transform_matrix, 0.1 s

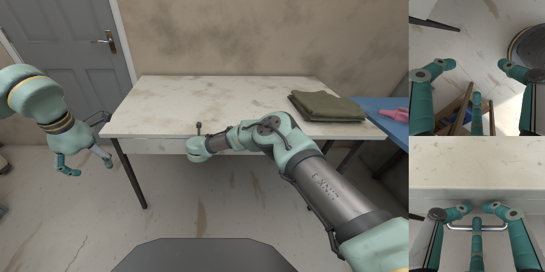R 714 26 726, 76 1 -65, -32 -87 -39, 21, tips 0 -17 146, 16 9 147, -17 10 147. L 443 318 919, 17 0 -99, -25 -97 -4, 79, tips 0 48 147, 41 -24 147, -41 -24 147. Base. Head 0 40. Camera 110 2 1295, 76 0 -65, 0 -100 0
right matrix: 0.563 -0.317 0.763 0.714 -0.499 -0.866 0.009 0.026 0.658 -0.386 -0.646 0.726; gripper: 0.021; thumb: 0.000 -0.017 0.146; index: 0.016 0.009 0.147; middle: -0.017 0.010 0.147
left matrix: 0.953 -0.252 0.171 0.443 -0.255 -0.967 0.001 0.318 0.165 -0.045 -0.985 0.919; gripper: 0.079; thumb: 0.000 0.048 0.147; index: 0.041 -0.024 0.147; middle: -0.041 -0.024 0.147
base: 0.000 0.000 0.000
head: 0.001 0.698

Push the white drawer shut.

right matrix: 0.561 -0.318 0.765 0.713 -0.500 -0.866 0.007 0.024 0.660 -0.386 -0.644 0.730; gripper: 0.025; thumb: 0.000 -0.023 0.148; index: 0.018 0.009 0.147
left matrix: 0.953 -0.251 0.171 0.443 -0.255 -0.967 0.001 0.318 0.165 -0.044 -0.985 0.919
head: 0.004 0.699
